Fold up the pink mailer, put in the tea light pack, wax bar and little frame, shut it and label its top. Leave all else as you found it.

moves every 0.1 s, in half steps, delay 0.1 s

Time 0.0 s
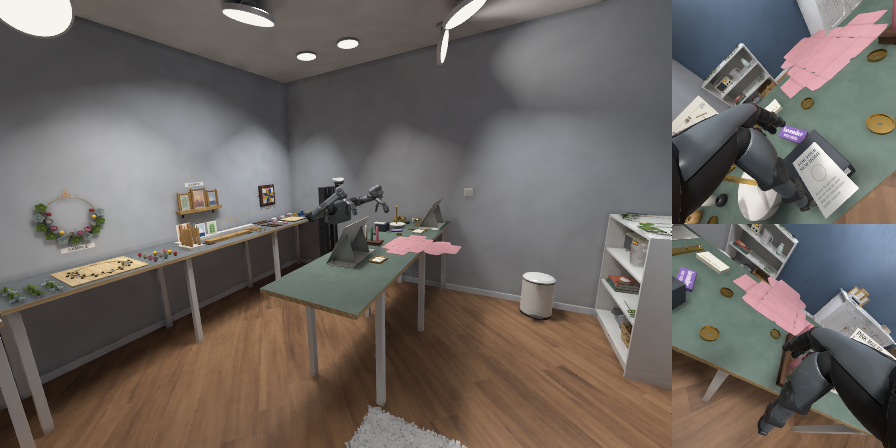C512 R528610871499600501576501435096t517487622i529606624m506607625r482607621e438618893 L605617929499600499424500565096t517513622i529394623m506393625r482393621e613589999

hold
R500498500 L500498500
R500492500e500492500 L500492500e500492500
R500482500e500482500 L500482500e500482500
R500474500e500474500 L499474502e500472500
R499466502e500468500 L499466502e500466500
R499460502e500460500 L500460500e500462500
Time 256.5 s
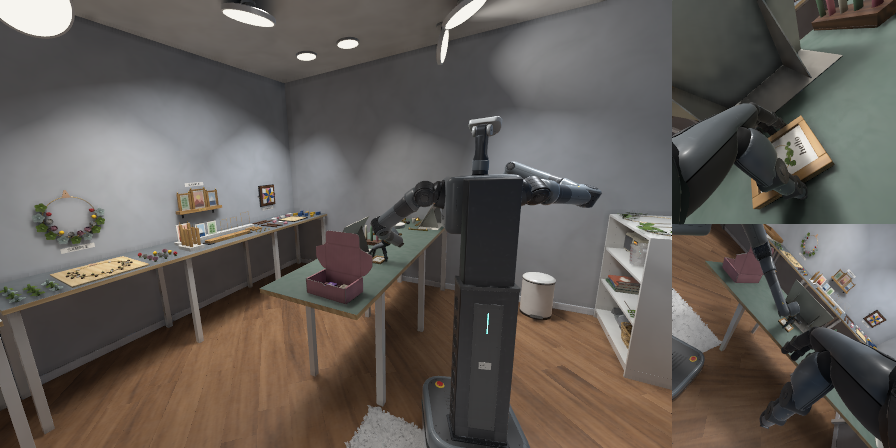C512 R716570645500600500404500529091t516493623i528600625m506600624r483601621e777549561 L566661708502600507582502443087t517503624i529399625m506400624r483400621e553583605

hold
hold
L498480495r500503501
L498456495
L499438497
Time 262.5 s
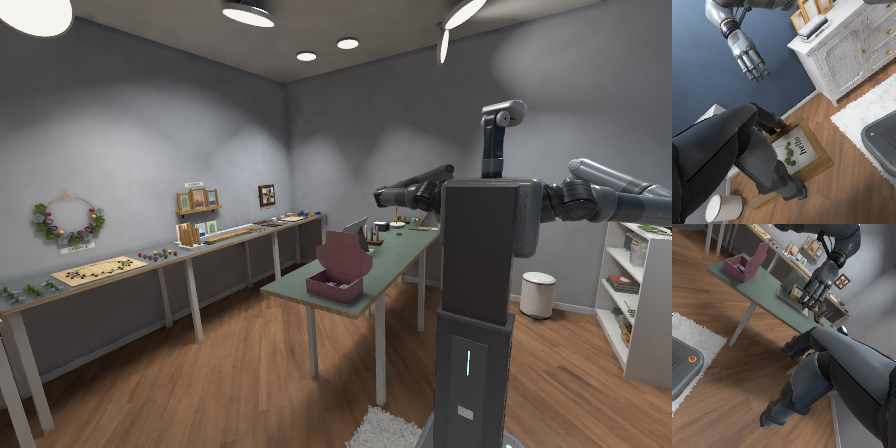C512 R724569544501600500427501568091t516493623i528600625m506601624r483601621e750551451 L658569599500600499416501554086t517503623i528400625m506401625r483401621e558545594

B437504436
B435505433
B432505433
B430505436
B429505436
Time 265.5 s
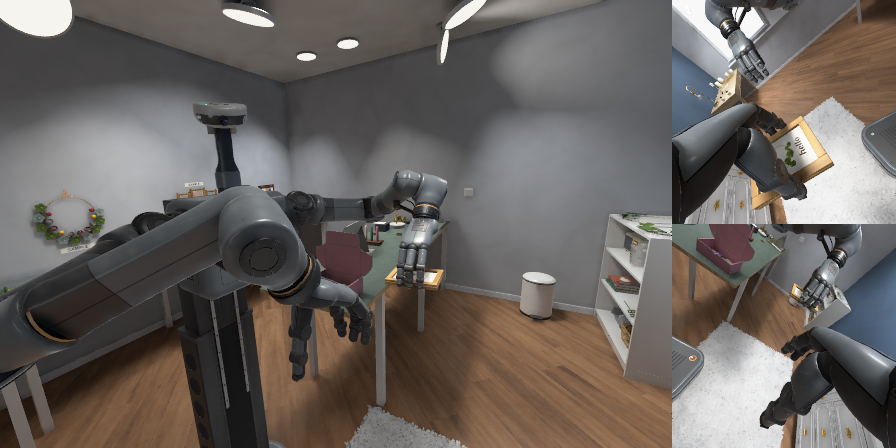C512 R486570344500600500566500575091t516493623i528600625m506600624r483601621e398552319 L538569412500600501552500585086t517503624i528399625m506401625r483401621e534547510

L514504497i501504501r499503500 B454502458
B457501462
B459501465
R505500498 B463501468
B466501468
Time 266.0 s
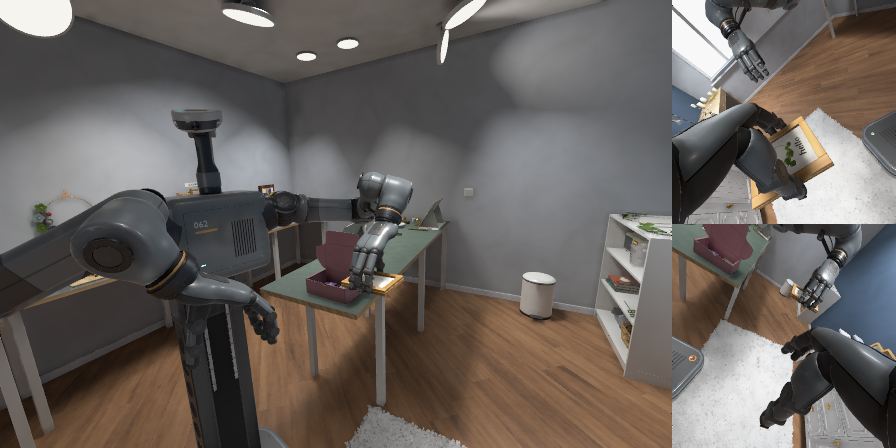C512 R450570350500600500577500564091t516493623i528600625m506600624r483601621e358552340 L513569408500600501565500576086t517503624i528399625m506401625r483401621e524547506

B470501473
B473501477
L515502523t501488501i501503501r500504501 B477500481
B480500484
R511490528 L511498529i501504501r499504501 B484500487
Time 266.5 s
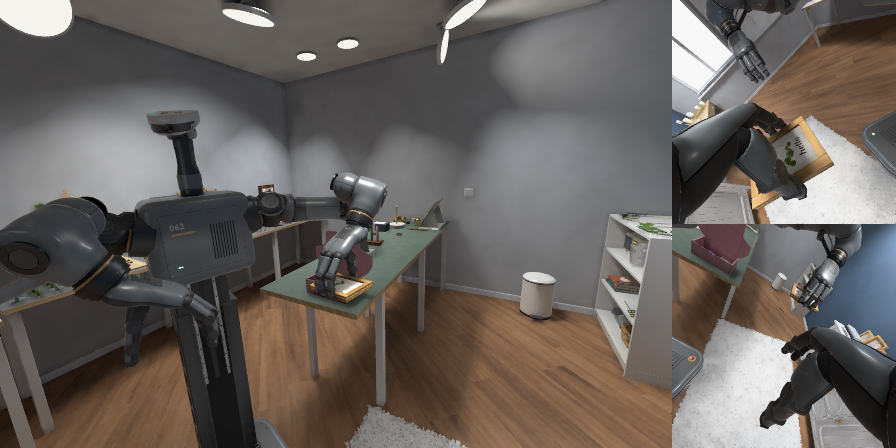C512 R428571354500600501583499555091t516493623i528600625m506600624r483601621e334551357 L496569406500600501573499569086t517503624i529399625m506401625r483401621e516545511

L498498506 B487500489
B491500491
Li501503501r499502500 B495500492
Li501503501r499502500
Li501504501r499503500
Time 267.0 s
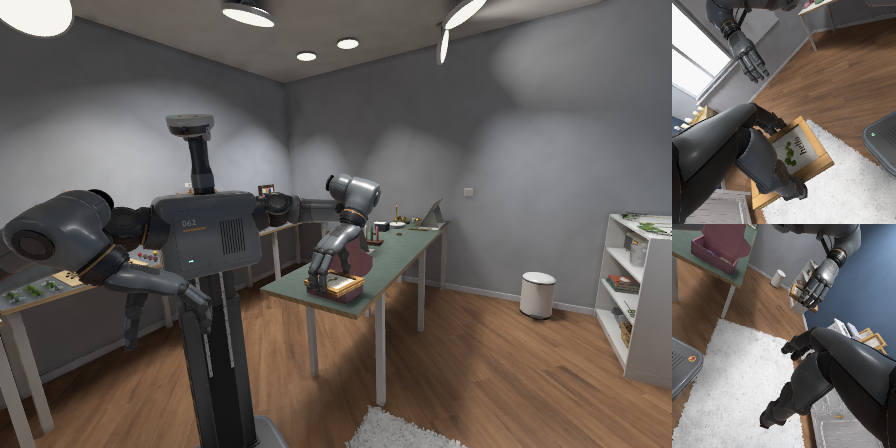C512 R422571359500600501585500553091t516493623i528600625m506600624r483601621e322551366 L491569409500600501575500567086t518503624i529399625m506401625r483401621e513545509

Li501504501r499503501
Li501504501r499504501
Li501503501r499503501
Li501503501r499502500
Lt499488502i501504501r499502500
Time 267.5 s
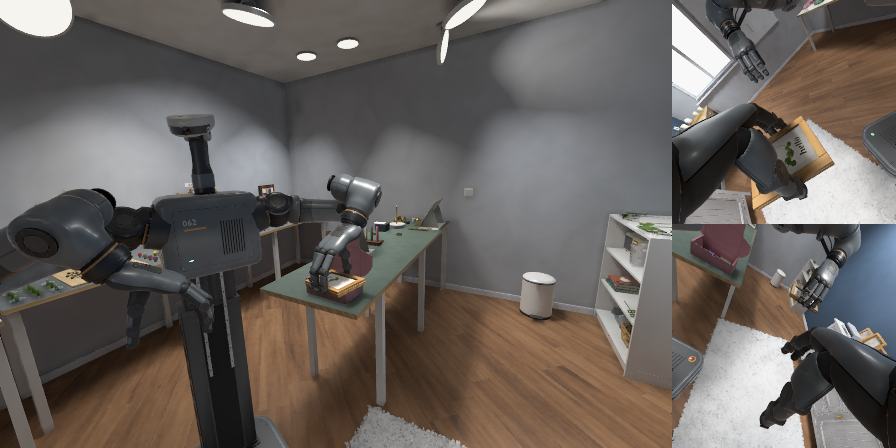C512 R423570360500600500585500553091t516493623i528600625m506601624r483601621e322551366 L493569411499600500575501567086t518503624i529399625m506401625r483401622e514545509

Li501504501r499502500
Li501504501r499503501
Li501503501r499503501
Li501503501r499503501
Li501503501r499502500 B501500504
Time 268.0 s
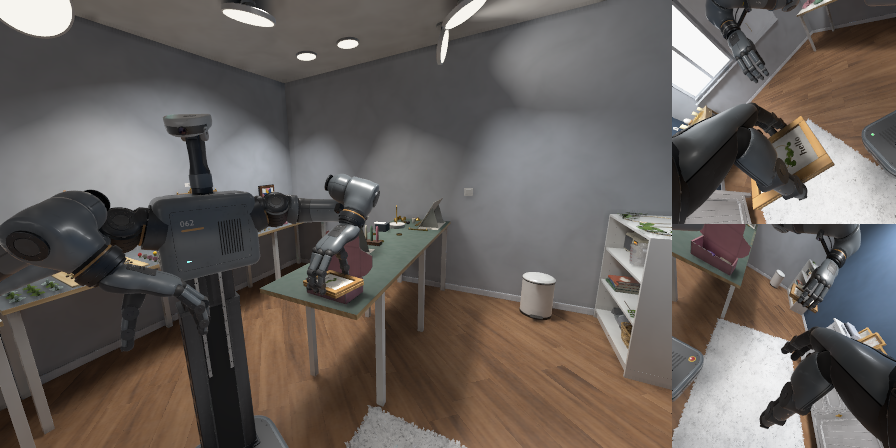C512 R422570360500600500585500553091t516493623i528600625m506600624r483601621e322551366 L492569410499600500575500566087t517503624i529399625m506401625r483401622e514545508

Li501504501r499502500 B502500509
Li501504501r499502500 B502500516
Li501503501r499503501 B503500521
Li501503501r499503501 B505500527
Lt500488501i501504501r499503501 B506500533
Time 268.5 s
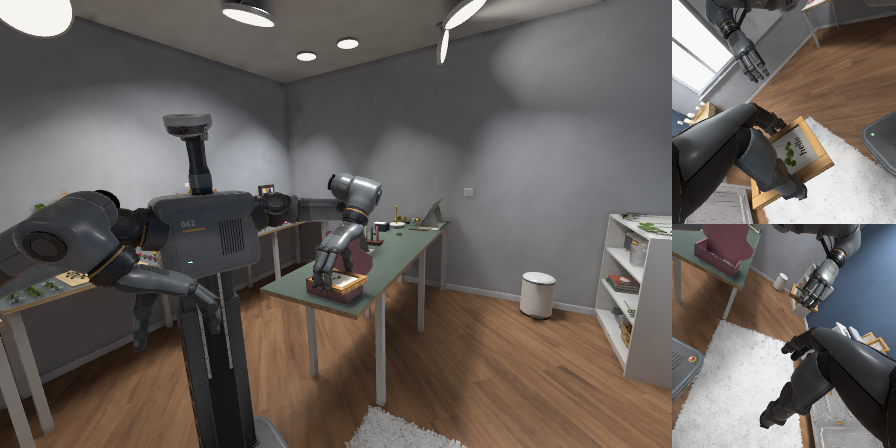C512 R428570360500600500582500557091t516493623i528600625m506600624r483601621e327551363 L495569414500600500571500570087t517503624i529399625m506401625r483401622e513545513

L500500500i501504501r499502500 B506500537
R501500498 Li501503501r499502500 B507500542
Li501503501r499502500 B508500546
R501500503 L501498503i501504501r499503500 B509500552
Li501504501r499503501 B509501556
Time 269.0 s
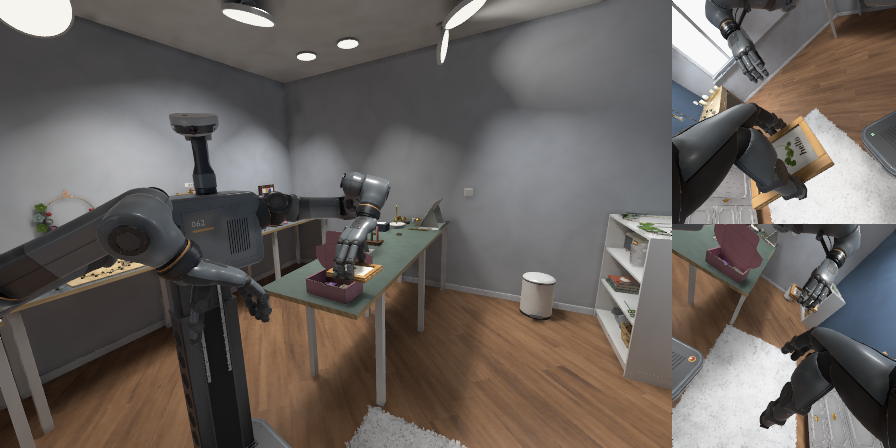C512 R449570365500600500572500569091t516493623i528600625m506600624r483601621e348551352 L507569429500600500559500580086t517503624i529399625m506401625r483401622e509545528

Li501504501r499503501 B510501561
Li501503501r499503501 B511501564
L499500502i501503501r499502500 B511501567
R501500503 Lt501488501i501504501r499502500 B512501570
Li501504501r499502500 B512501574
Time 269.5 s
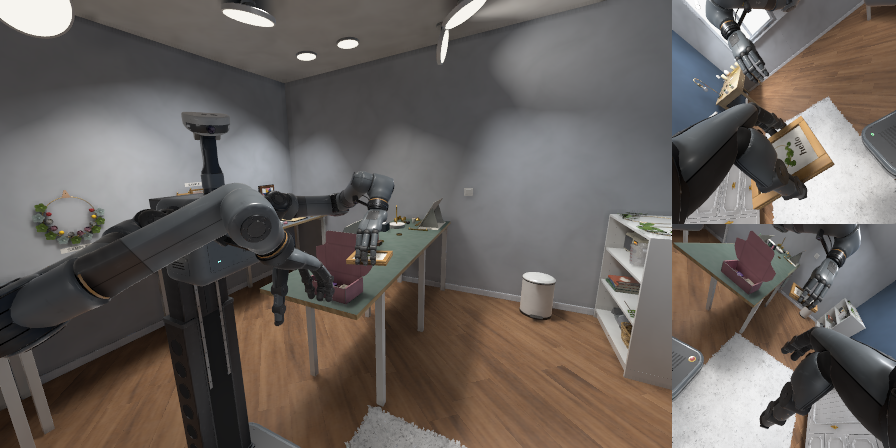C512 R479570380500600500554500584091t516493623i528600625m506600624r483601621e383551343 L520569456499600500538500592086t517503624i529399625m506401625r483401622e498545552

R498500499 Li501504501r499502500 B515501580
Li501504501r499503500 B515501584
Lt500488501i501504501r499503501 B514501581
Li501504501r499503501 B514501581
Li501503501r499503501 B514501583
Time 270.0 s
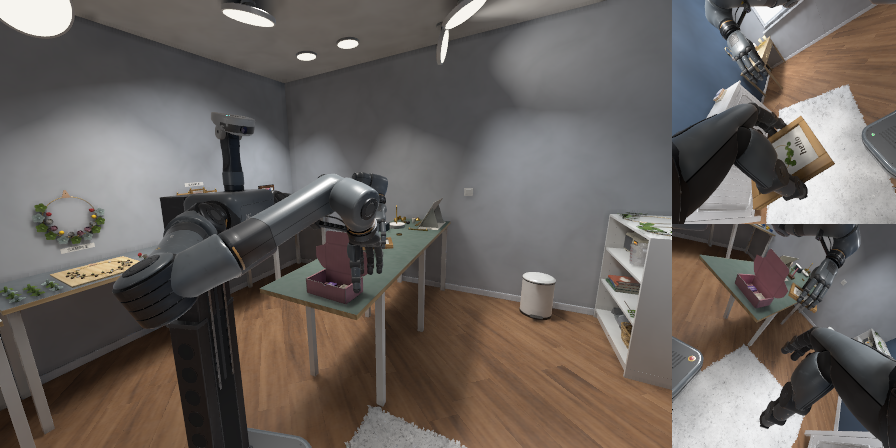C512 R513570410499600500526501597091t516493623i528600625m506600624r483601621e425551342 L529570494499600499509501600086t518503624i529399625m506401625r483401622e481546574

Li501503501r499502500 B513501585
Lt499488501i501504501r499502500 B512501586
Li501504501r499502500 B513502587
Li501504501r499503500 B514502586
Li501504501r499503501 B515502584
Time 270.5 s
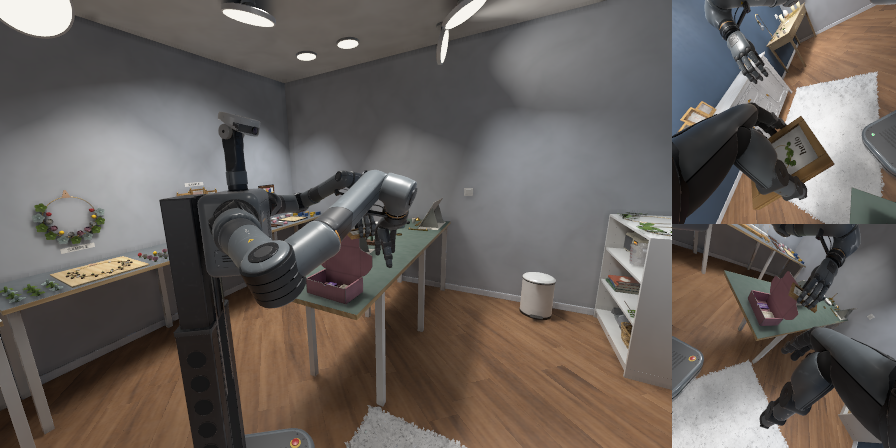C512 R532569447500600500494500600091t516493623i528600625m506600624r483601621e471551356 L520569532500600500477500597086t517503623i529399625m506401625r483401622e451546594

Li501504501r499503501 B514502582
Li501503501r499503501 B515502585
L500500496i501503501r499502500 B515502583
Li501504501r499502500 B514502578
Li501504501r499502500 B513502573
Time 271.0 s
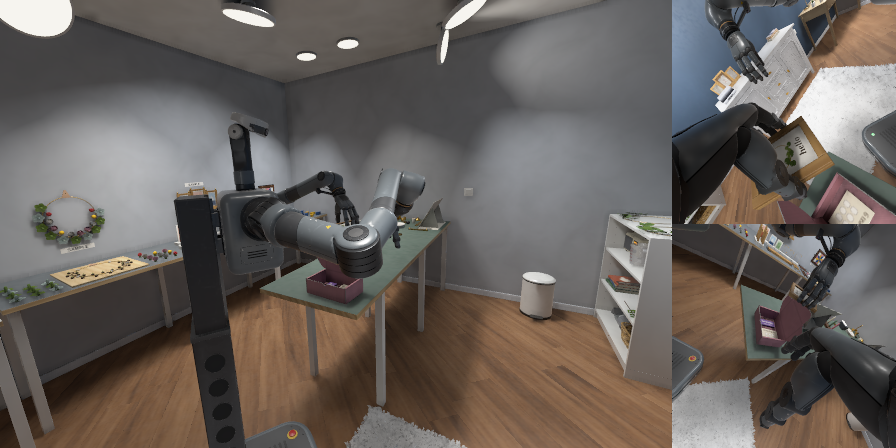C512 R541569489500600500463500593091t516493623i528600625m506600624r483601621e512551384 L503568565500600500448500585086t517503623i529399625m506401625r483401622e418546604

Li501504501r499503500 B511502570
Li501503501r499503501 B510502567
Li501503501r499503501 B510502565
R501502492 Li501504501r499503501 B510502562
Li501504501r499502500 B509502558
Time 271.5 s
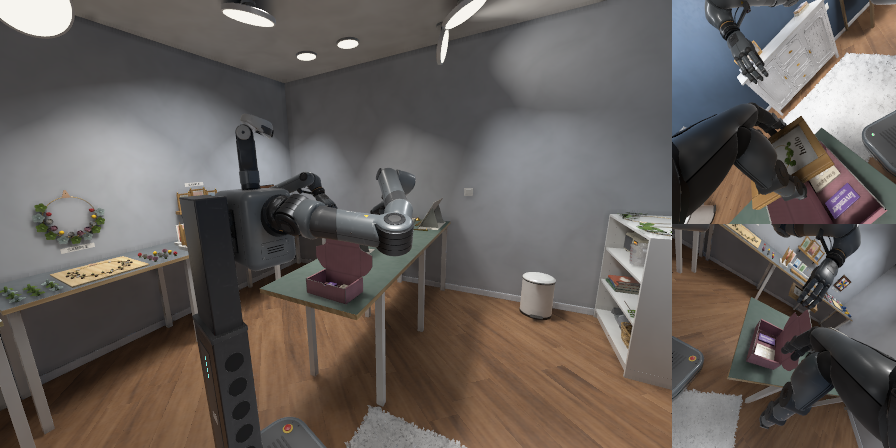C512 R538569524500600500440500580091t516493623i528600625m506600624r483601621e538551417 L481569588500600500427500569086t517503623i529399625m506401625r483401622e389546603

Li501504501r499502500 B509502554
Li501503501r499502500 B508502549
Lt500488502i501503501r499502500 B507502544
L506500496i501504501r499503501 B506502539
R505504493 Li501504501r499503501 B505502535
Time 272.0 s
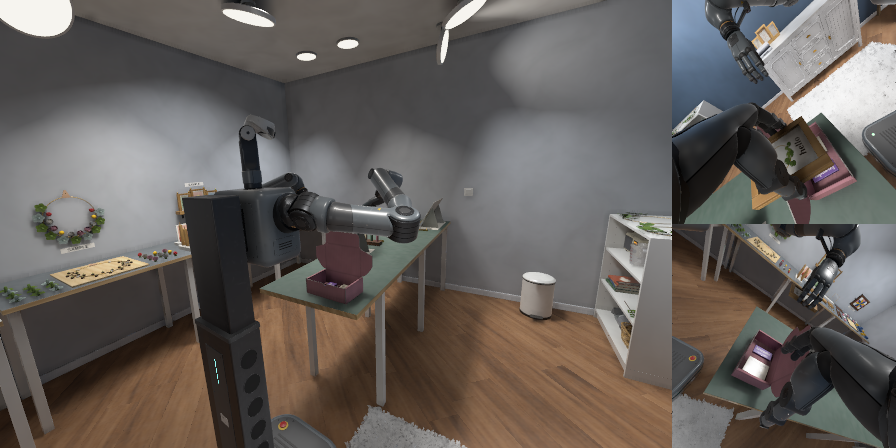C512 R530570550500600500426500567091t516493623i528600625m506600624r483601621e551551445 L462569602500600500415500553087t517503624i529399625m506401625r483401622e368546598

Li501504501r499503501 B504502529
Li501503501r499502500 B504502524
R507504494 L507502498i501503501r499501500 B503502519
Li501504501r499501500 B502502513
L507502498i501504501m499506500r499502500 B501502508
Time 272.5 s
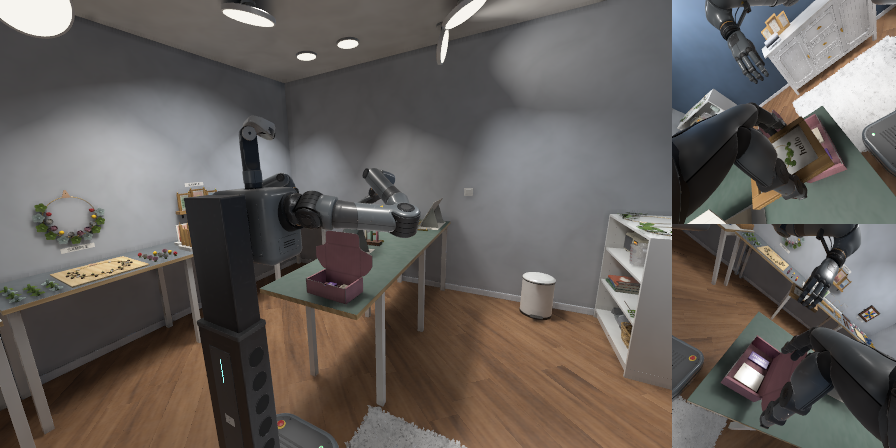C512 R525570561500600500420500560091t516493623i528600625m506600624r483601621e555551460 L453569607500600500411500545087t517503624i529399625m506401625r483400622e358546594

L507502498i501504501m499506500r499502500
Li502503501m499506500r499503500
Lt501488501i502503501m499506500r499503501
Li501504501m499506500r499503501
Li501504501m499506500r499503501
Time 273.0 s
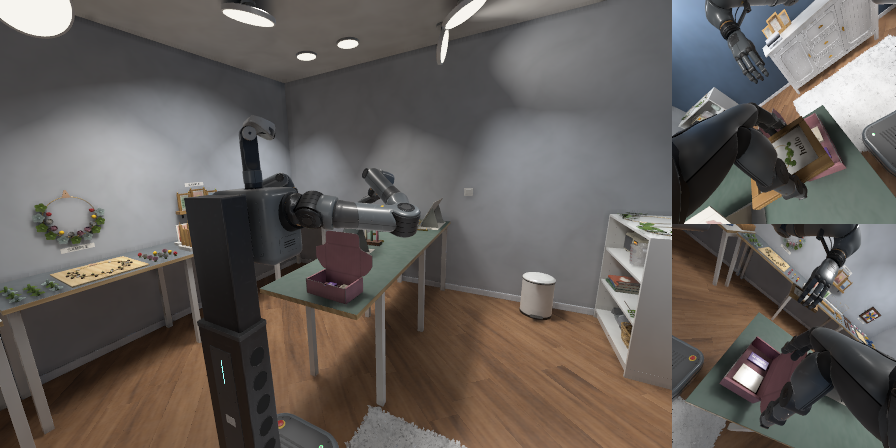C512 R524570562500600500419500559091t516493623i528600625m506600624r483601621e555551461 L452569607500600500410500545086t517503624i529399625m506401625r483401622e357546593

Lt500488501i501504501m499506500r499502500
Li502504501r499501500
Li502504501r499502500
Li502504501m499506500r499502500
Lt499488501i502504501m499506500r499502500
R502502494 L516516491500502500500i502504501r499503501 B500500500
L541552477500504500500i502503501r499503501
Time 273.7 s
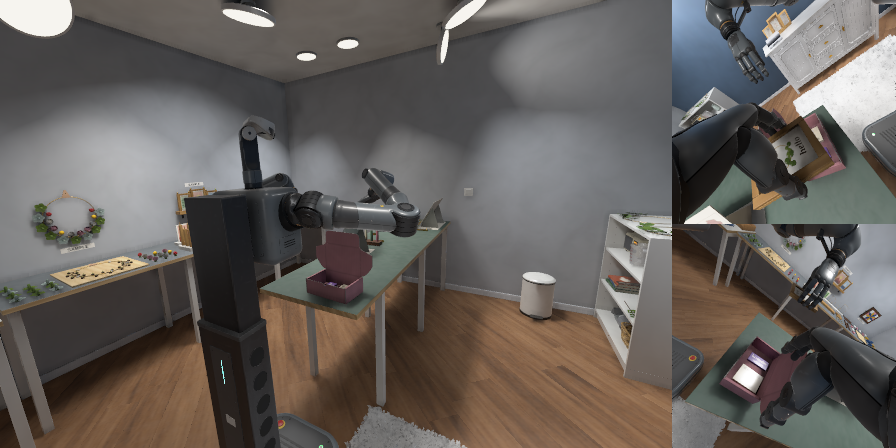C512 R524570562500600500419500559091t516493623i528600625m506600624r483601621e555551462 L452569607500600500410500545086t517503624i528399625m506401625r483401621e356546593

L559582468498508499500i502503501r499503501
L564590466498508499500i502504501r499502500
L564592466498508499500i502504501m499506500r499502500
R505504498 L564590466498508499500i502504501m499506500r499502500
L562590465498508499500i502503501m499506500r499503500
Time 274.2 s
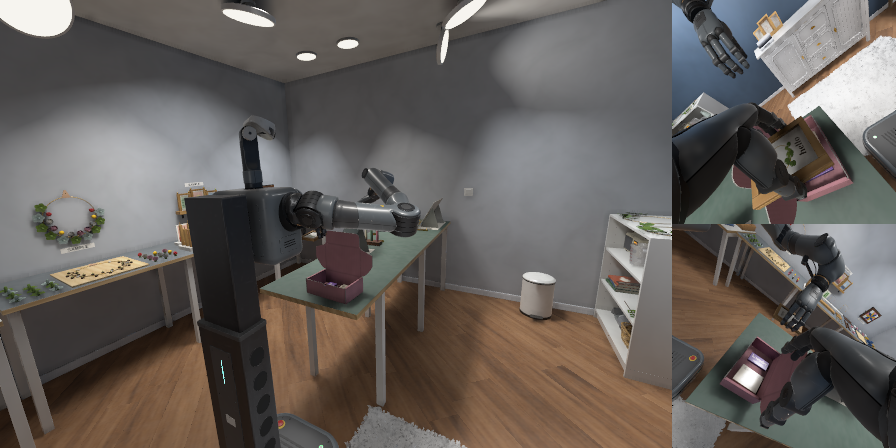C512 R524570562500600500419500559091t516493623i528600625m506600624r483601621e555551461 L466590598500600498414501551086t517503624i529399625m506401625r483401622e365557595

L562590465498508499500i502504501m499506500r499503501
L563590468498508499500i502504501m499506500r499503501
L563592468498508499500i502504501m499506500r499503501
L558594475498506499500i502503501m499506500r499502500
L552594487499504497500i502503501m499506500r499502500e509530486
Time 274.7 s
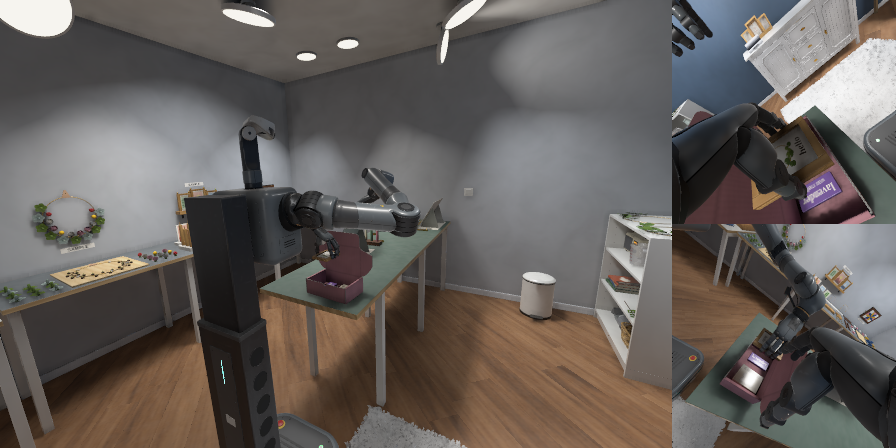C512 R524569562500600500419500559091t516493623i528600625m506600624r483601621e555551461 L482615589499600497418501557086t517503624i529399625m506401625r483401622e380570594

L540594500501504498500i502504501m499506500r499502500
L531594514i502504501m499506500r499503501
L521592518i502504501m499506500r499503501
L512588513t501488501i502504501m499506500r499503501
L504580506i502504501m499506500r499502500
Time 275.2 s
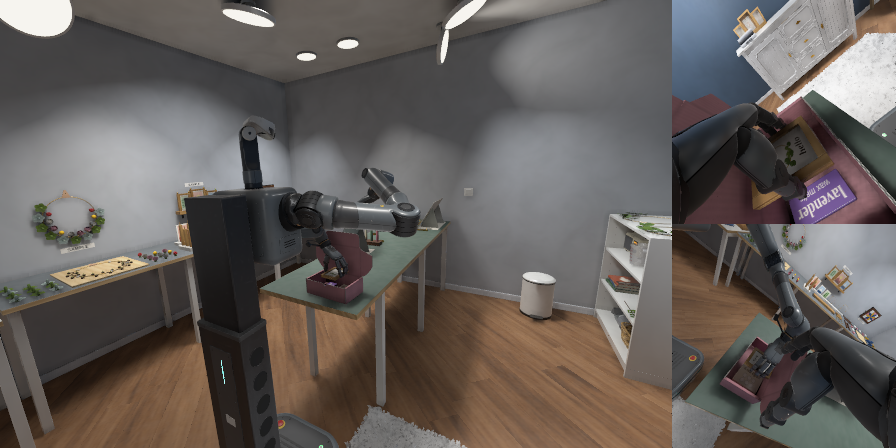C512 R524569562500600500419500559091t516493623i528600625m506600624r483601621e555551461 L490639591499600496419501559086t517503624i529399625m506401625r483401622e392579590

L502564501i502503501r499501500
L503552499i502503501m499506501r499501500
L503546499t500488501i502504501r499502500
L503536499i502505501m499506500r499503500
Li502504501m499506500r499503501
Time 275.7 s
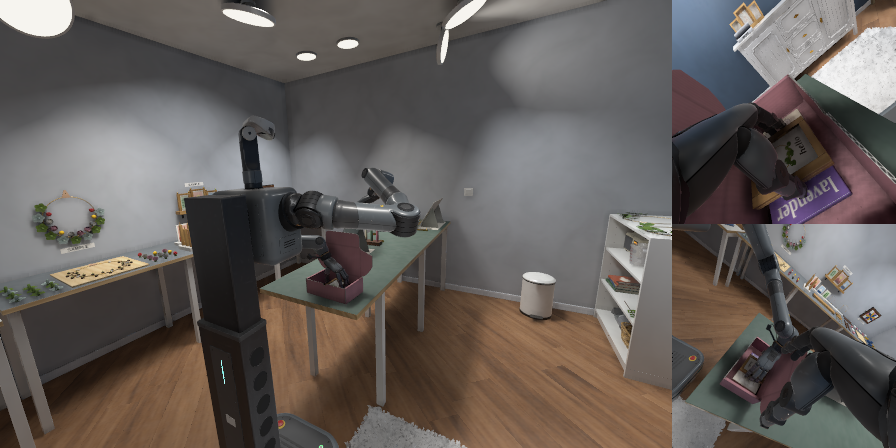C512 R524569562500600500419500559091t516493623i528600625m506600624r483601621e555551461 L491655592500600496419502559086t518502624i529399625m506401625r483400622e395584586

Li502504501m499506500r499503501
Li502504501m499506500r499503500
Lt499488501i502504501m499506500r499502500
Li502504501m499506500r499502500
L503504499i502504501m499506500r499503501
L504504500i502504501r499503501
L508504501i502504501r499503500
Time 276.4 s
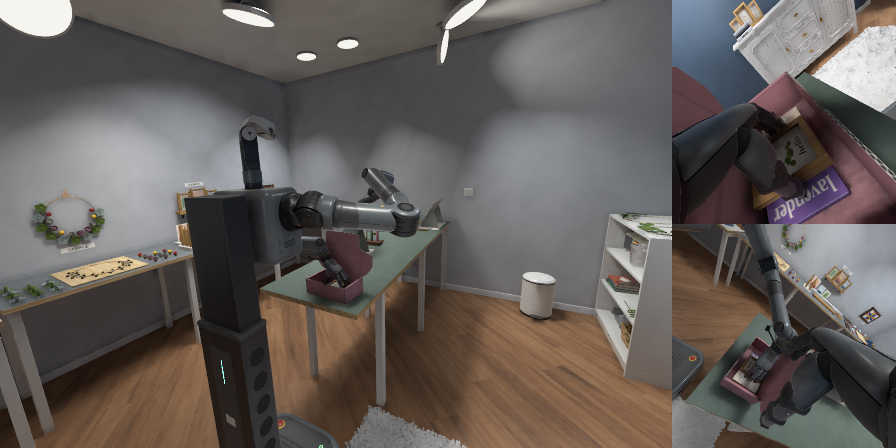C512 R524569562500600500419500559091t516493623i528600625m506600624r483601621e555551461 L491655592500600497419502559086t517503623i529399625m506401625r483401622e395585585

L508504501t500488502i502503501m499506501r499502500
Li502503501m499506501r499502500
L503504499i502504501r499503501
Li502504501m499506500r499503501
R505504498500500500500 Lt500491501i501503501m499504500r499502500
Lt500497500i501501500m500501500r500501500
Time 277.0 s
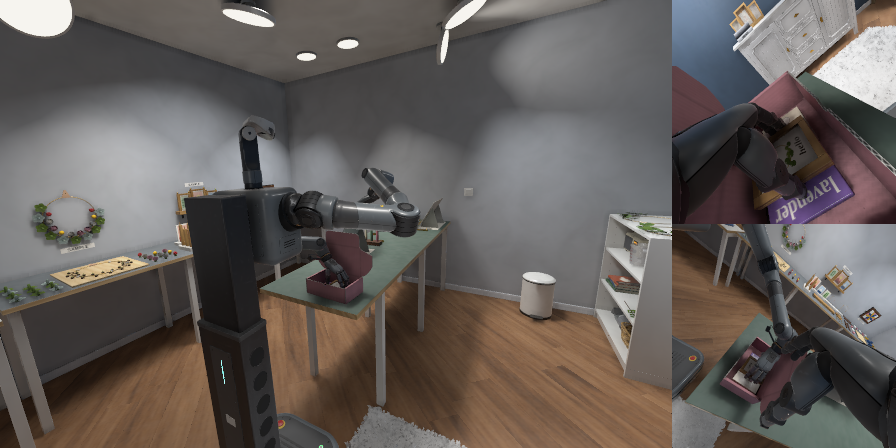C512 R524569562500600500419500559091t516493623i528600625m506600624r483601621e555551461 L491655592500600496419502559086t517503624i529399625m506401625r483401622e396585585

Lt500501500i500499500m500499500r500499500
Lt500501500m500499500r500498500
Lt500501500i500497499m500498500r500497500
Lt500501500i500497499m500497500r500497500
Lt500505499i500496499m500494500r500496500
Lt500506499i500496499m500494500
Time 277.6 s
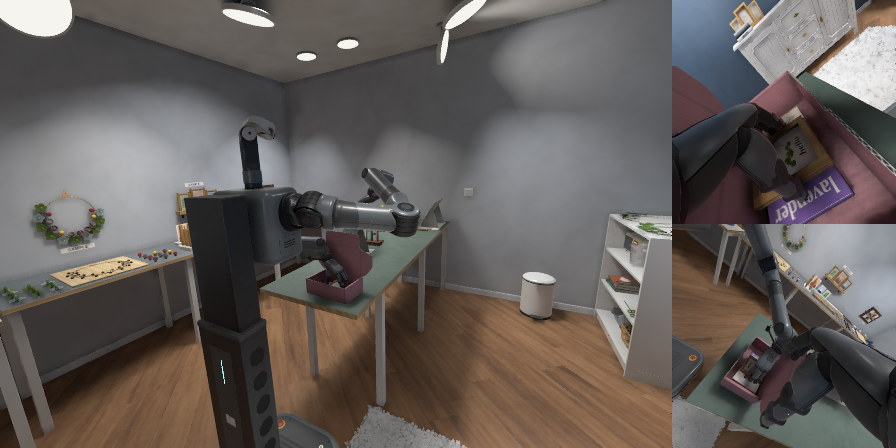C512 R524569562500600500419500559091t516493623i528600625m506600624r483601621e555551462 L491656592500600497419502559091t517506623i529397625m506399625r482398622e396585585

Lm500495500
Li500499500m500497500
Li500501500r500500499
hold
hold
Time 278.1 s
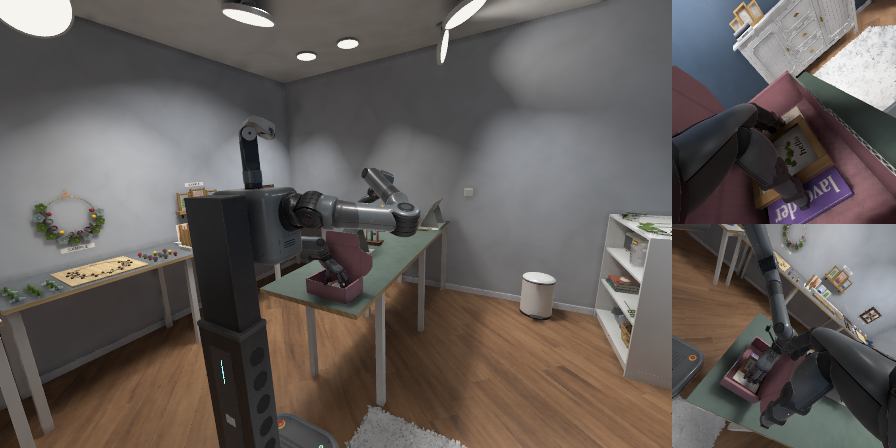C512 R524569562500600500419500559091t516493623i528600625m506600624r483601621e555551462 L491656592500600497419502559096t517512622i529395624m506392625r482395621e396585585

hold
Rt500506500i500496500m500495500r500495500 L503478499m500500499
L503450499m500501499
Rm500495500r500495500 L504426500m500502500
R504504495t500503500i500497499m500496500r500496500 L501414496
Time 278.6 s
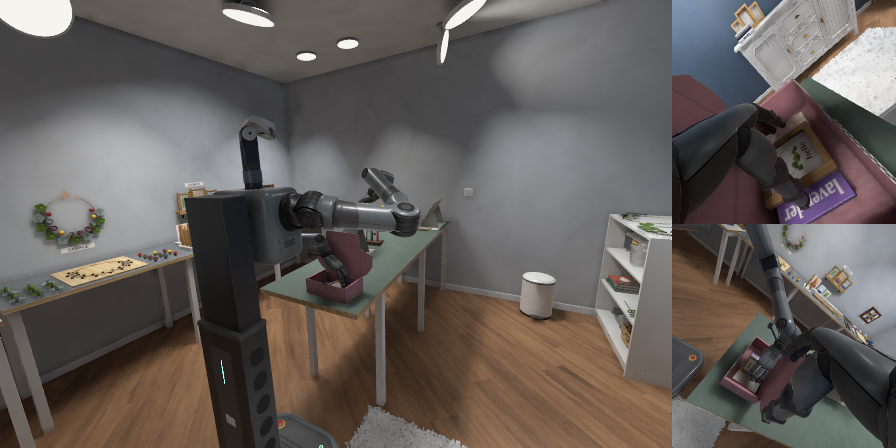C512 R524569562500600500419500559082t517498624i528596625m506596624r483596621e555551462 L491648592500600497419502559096t517512622i529396624m506393624r482395621e394583586

L494408487e442464524
Rt500501500i500499500m500499500 L486408480e434462523
Rt500506500i500499500m500498500r500499500 L477410475503500497500
R505506498500500504500t500501500i500498500m500499500 L465416472512500491500
R512522496504506523500 L447424476523500483500
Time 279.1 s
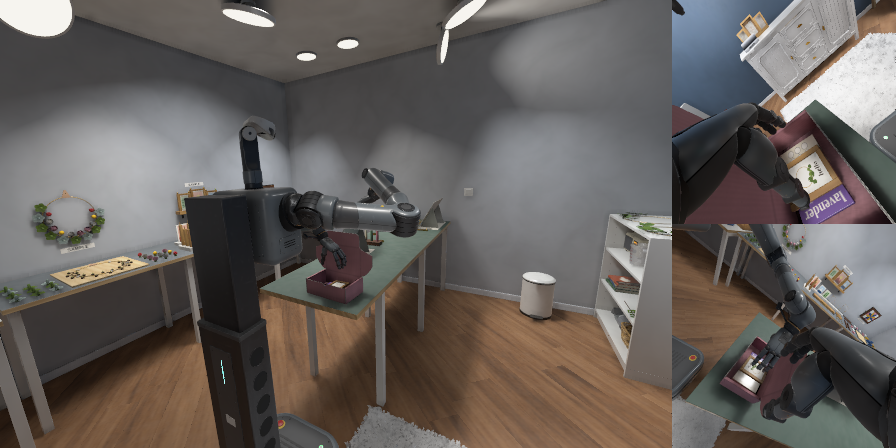C512 R524570561500600500419500559074t517503624i528594625m506593624r483593621e555551461 L487623587502600500419502559096t517512622i529396624m506394625r482395621e387575592

R519542494508510543500 L437438479529500479500
R522550493509512552500 L459466483520500486500
R523552496510514555500t500499500 L491492490508500496500
R526554499510514555500 L506504500
R525556501509512552500
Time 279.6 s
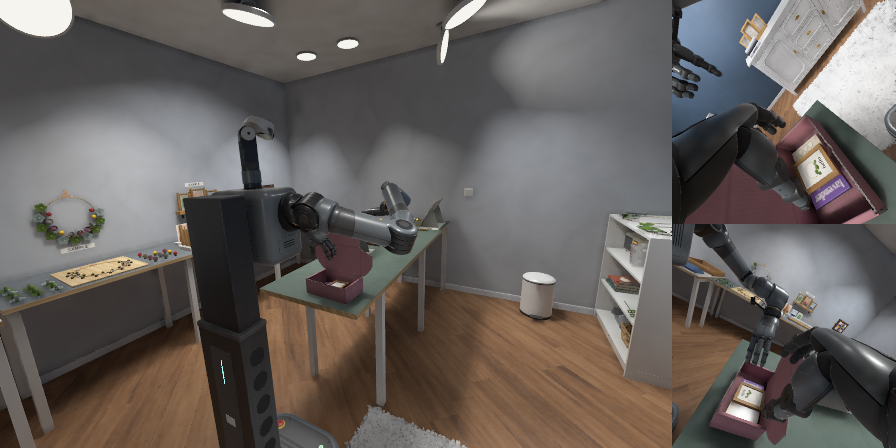C512 R526579561460591510434463565074t517501624i528592625m506592624r483593621e551563455 L476611584514598516419502559096t517512622i529396624m506394625r482395621e369571591

R522554499507512551500e475556506
R518554498506512553500e471556509
R518552504502514552500
R519550513496514552500
R521544525486512550500
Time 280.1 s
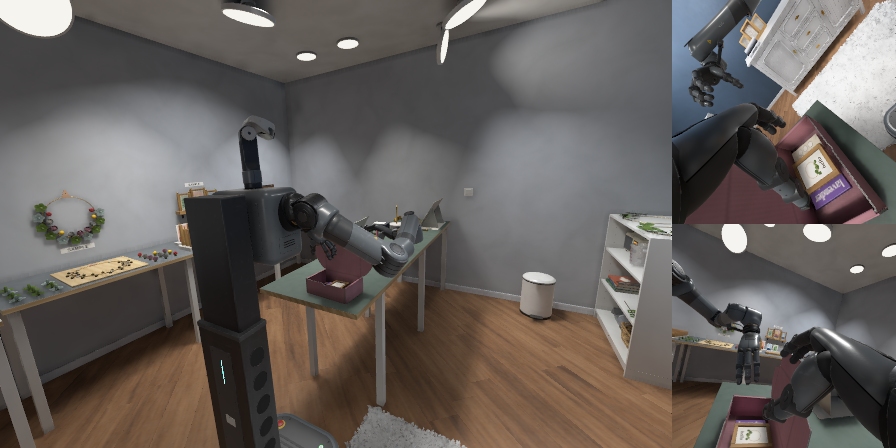C512 R529591562423560522469434569075t517501624i528592625m506592624r483593621e543580455 L476611584514598516419502559096t517512622i529396624m506394625r482395621e369571591

R520540537476508547500
R519530547466506541500
R516522555459504536500
R515518557456502533500e514486556
R517518557454500532500
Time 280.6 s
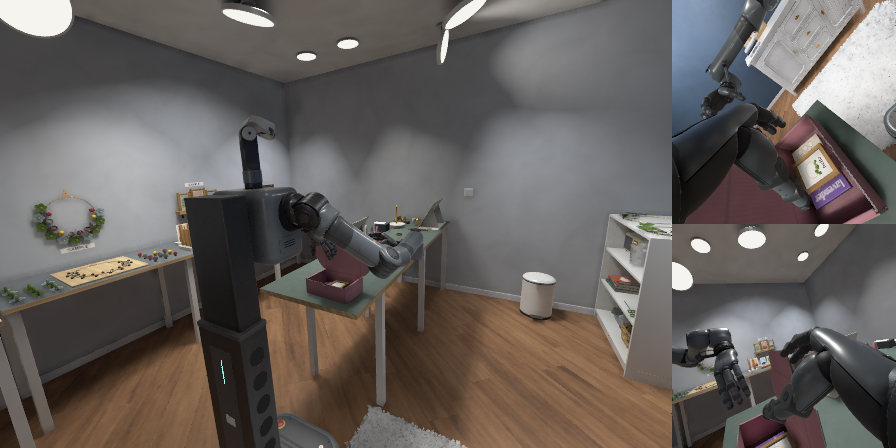C512 R532598574406530515498450587075t517501624i528592625m506592624r483593621e540586467 L477611585514598516419502559096t517512622i529396624m506394625r482395621e369571591

R519516558455500530500
R516516555457500529500
R511512534474502518500
hold
R504504500498500499500
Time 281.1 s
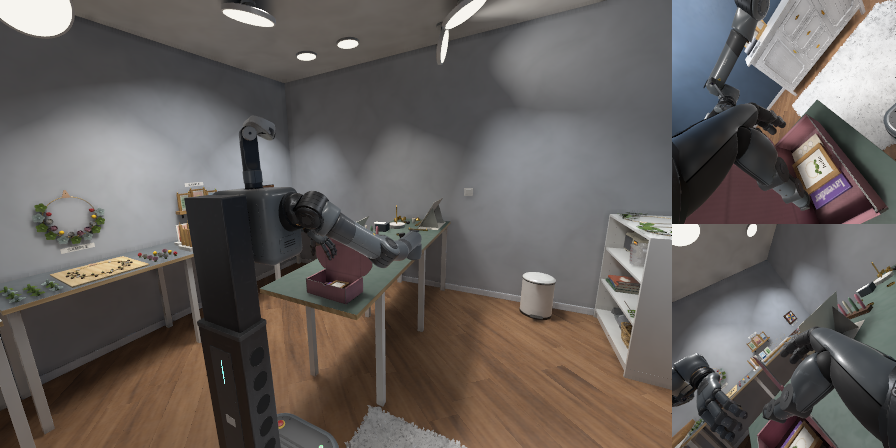C512 R535600586401511508506482598075t517501624i528592625m506592624r483593621e542582482 L477611585514598516419502559096t517512622i529396624m506394625r482395621e369571591

hold
hold
hold
R506506502
R500506506t500505500i499494500m500494500r501494500 L513518488t500495501i499509501m500506500r501506500
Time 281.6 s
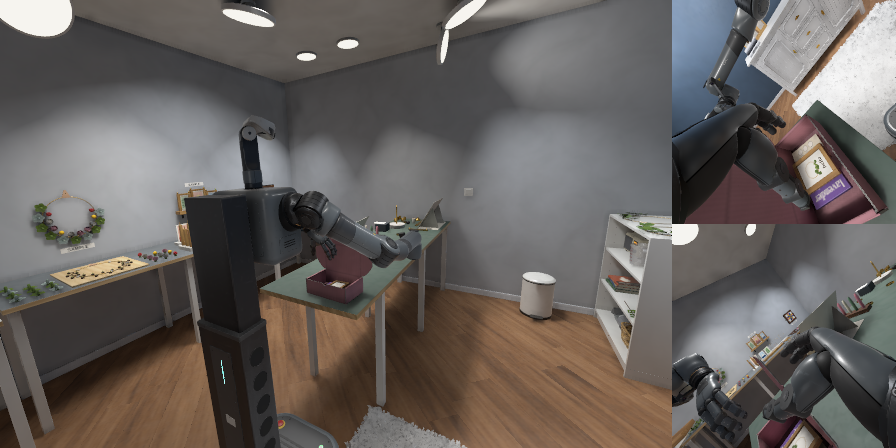C512 R535600586401512508506482598075t517501624i528592625m506592624r483593621e542582482 L477611585514598516419502559096t517512622i529396624m506394625r482395621e369571591

R486504514t500511500i499488500m500489500r501489500 L528542465t500490501i499515501m500511500r501512500
R477504521t500512500i499487500m500488500r501488500 L539558452t500489501i499514501m500512500r501513500
R474506525t500511500i499488500m500488500r501488500 L544562450t500487500i499512500m500512500r501513500
R474504525t500510500i500495500m500490500r501490500 L544564450t500488500i499511500m500512500r501513500
R473504522t500508500i500495500m500495500r500495500 L542566449t500488500i500504500m500512500r501506500
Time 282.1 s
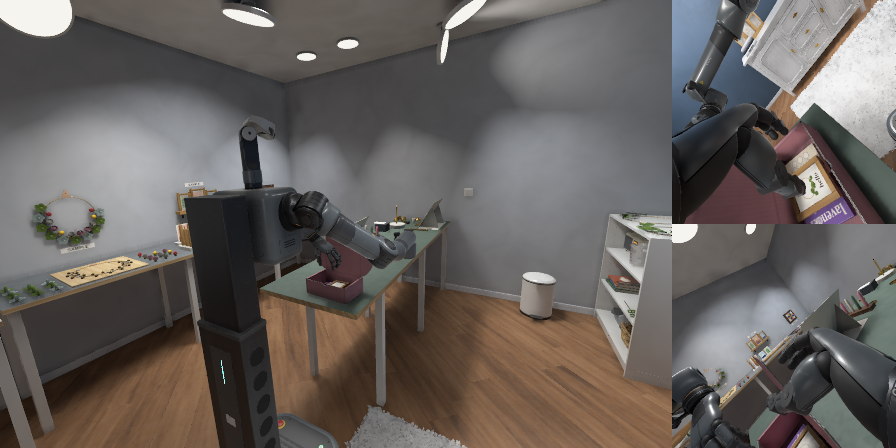C512 R529600590401511508506482598046t517514624i526577625m506578625r485578621e541583483 L485623575513598516419501559069t517497624i527414625m506409625r484411621e376579588

R473504522503500499500t500502500i500496500m500497500r500497500e495502513 L533560457t500494500i500504500m500505500r500505500
R475504523t500502500 L524550470t500496500m500505500r500503500
R475502523503500499500t500502500m500498500 L514542484t500499500i500502500m500501500
R473502522t500501500m500499500r500499500 L507542492t500494500i500504500m500502500
R479504518501500498500t500501500 L503542497t499500500i500501500
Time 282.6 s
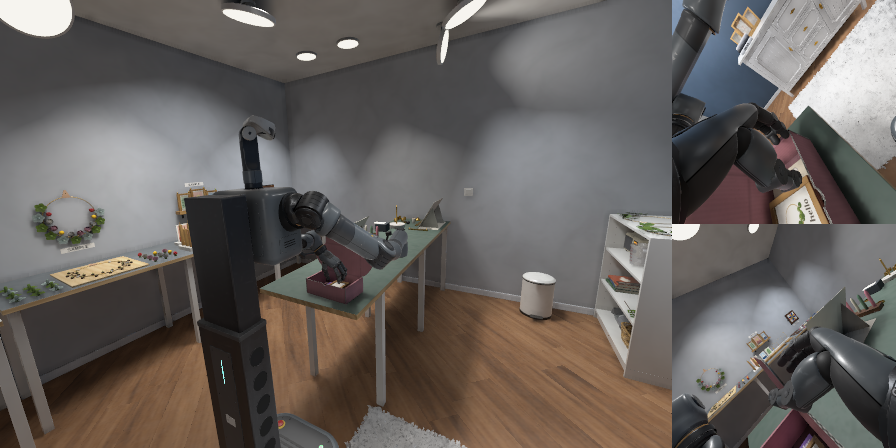C512 R521600596401512508506480598036t517520624i526572625m506573624r485573621e539585486 L491637567513598516419501559053t517488624i527420625m506419625r484419621e383588583

L503542499t500495500i500503500m500502500
L503534499t500501500i500499500m500501500
hold
L503524499
Lt504499501
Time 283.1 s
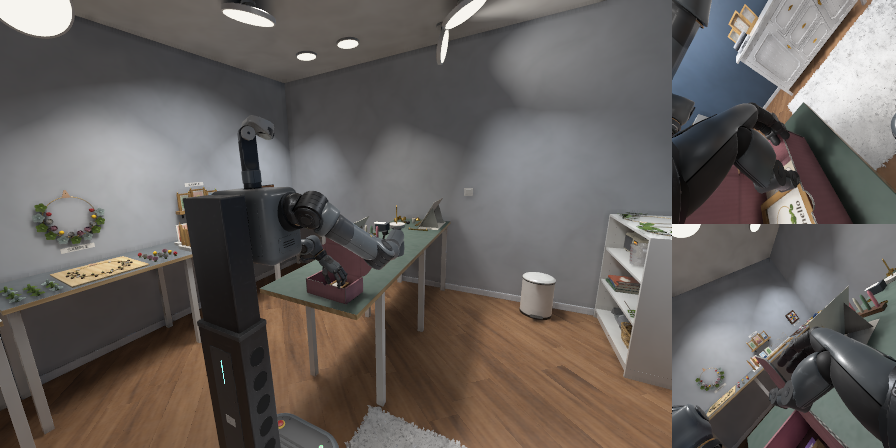C512 R518599597401513508506480598035t517521624i526572625m506572624r485573621e539585486 L491642566513598517419501559051t514488623i526421625m506420625r484419621e383590581

hold
Lt505497501
hold
R508508507 Lt506497500
hold
R506508507 Lt507497500
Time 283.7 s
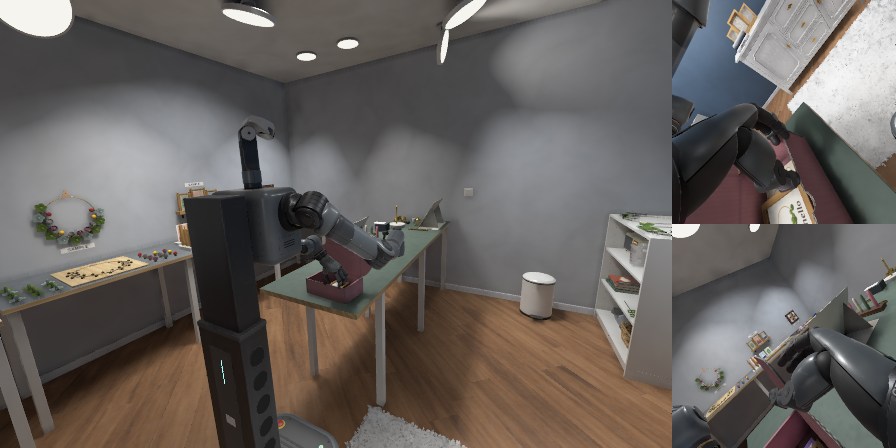C512 R519600598401513508506480598035t517521624i526572625m506572624r485573621e539585487 L491642566513598518419500559051t515488623i527421625m506420625r484419621e384590581

Lt507496501
hold
L500522500
R508506501506500496500t500506500i500495500m500495500r500495500 Lt507496501
R512504496521500484500m500490500r501490500
R514504492532500476500i500495500m500495500r500495500 Lt507495500
